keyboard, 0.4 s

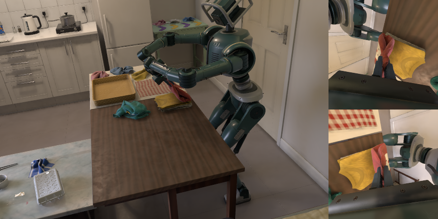R -46 703 1732, 63 78 0, 76 -61 23, 6. L -17 704 1614, 52 79 33, -77 60 -22, 7. Base. Camera 1656, -4 48 88, 100 9 0

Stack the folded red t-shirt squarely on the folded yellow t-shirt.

R> a12 f12 s3 l2 x6 L> a11 f13 s3 i1 l2 x1
